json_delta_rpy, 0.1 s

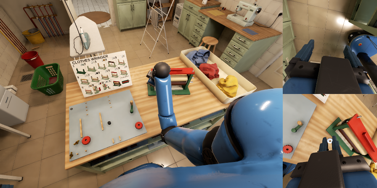R 566 -267 1079, 52 -6 -85, 56 -73 39, 16. L 321 670 842, 0 0 -100, 0 -100 0, 94. Base. Head -21 52. Camera 100 -26 1624, 57 -21 -79, -35 -94 0

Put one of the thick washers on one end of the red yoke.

{"right": {"position": {"x": 1.8, "y": -22.7, "z": 7.6}, "rotation": {"roll": 0.0, "pitch": -0.8, "yaw": -2.0}, "grip": 0.10}}
